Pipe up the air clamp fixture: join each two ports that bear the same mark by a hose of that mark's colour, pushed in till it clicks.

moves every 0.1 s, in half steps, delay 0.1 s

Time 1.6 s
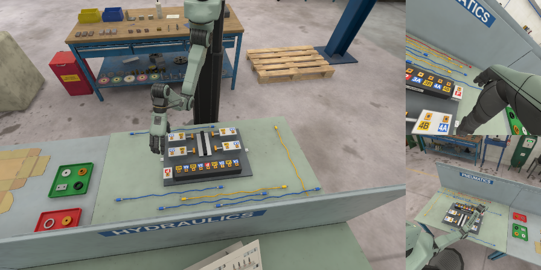C552 R449700396500600500484500401115t519487648i527625649m505626650r484626645e469707479

hold
Rm500498500
Ri497500500m500477498r500488501
Ri495500500m501448482r500451492
Ri493500499m502436455r502430465
Rm502454450r503441438
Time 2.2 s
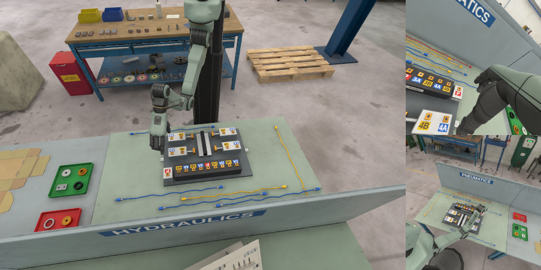C552 R449700396500600500484500401099t519487648i523624649m506585640r483591643e469707479

Rm502480465r504473445
Rm501496486
Rm500498492r500500491
Ri500501500m500500494
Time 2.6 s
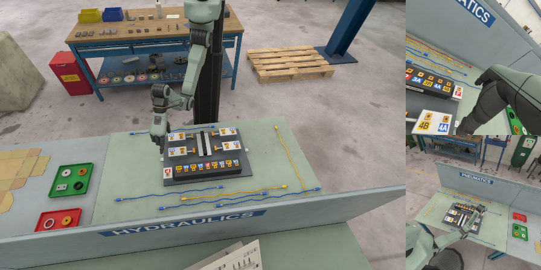C552 R449700396500600500484500401081t520487647i520621650m508553594r487548580e469707479

R508496494497500503500t500503501i500497500
R520492485495498509500t500507501i500494500
R527492481494498510500t500510501i500491500
R528498479494498510500t500511500i500490500
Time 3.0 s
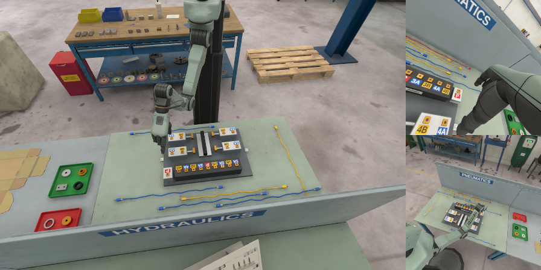C552 R452699393495600497485496401070t520494649i520614650m508553590r487548580e472708479

R520500485495498509500t500510500i500490500
R508500494t500510500i500490500
Rt500511500i500490500
Rt500511500i500489500
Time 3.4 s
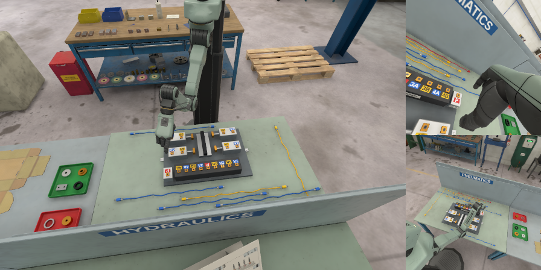C552 R454699390491599495486493401051t520507649i520601650m508553590r487548580e474708478

Rt500511500i500495500
Rt500510500i500495500
Rt500505500i500493500
Rt501519497i502477496m500500497r500500497
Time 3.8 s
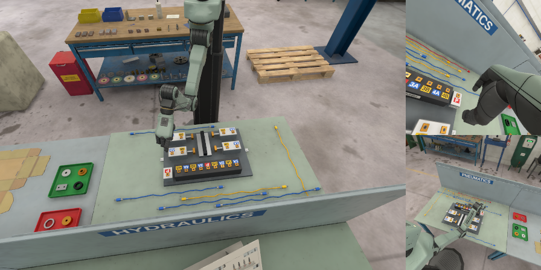C552 R454699390491599495486493401034t520519649i520592650m508553590r487548580e474708478

Rt500499500i500499500m500499500r499500500
R500494500t499498500m500500501r500500501
R500484500t499493501e500484500
R500470500i499504500e500470503
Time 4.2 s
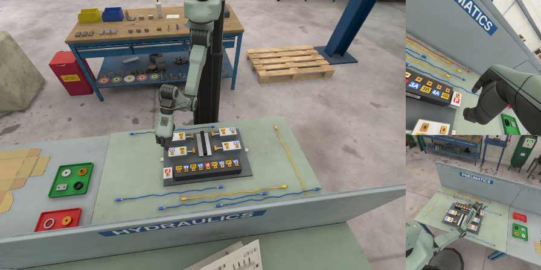C552 R454697390491599495486493401031t519521649i520591650m508552590r487548580e474707478

R500460503e502460501
R500452503e500456497
R500448500e499454494
R500454500e500456497
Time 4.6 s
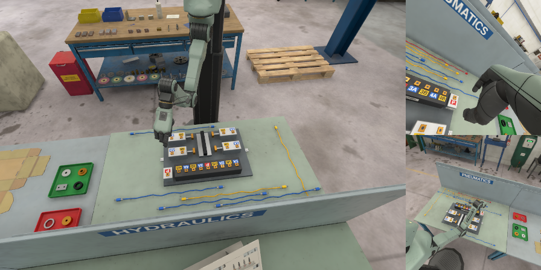C552 R454687391491599494486493401032t519521649i520592650m508553590r487548580e474697478

R500460500e500460500
R500462500e500460500
R500460500e500460500
R500460500e500460500
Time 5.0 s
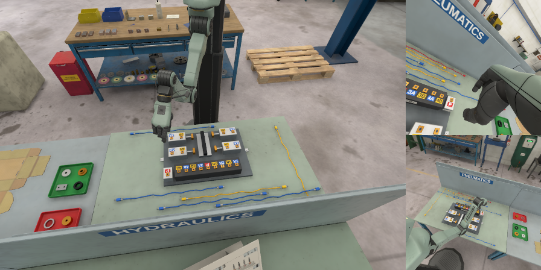C552 R454678391491599495486493401032t519521649i520592650m508553590r487548580e474688478

R500462500e502462501
R500460500e500460500
R500460500e500460500
R500462500e502462501
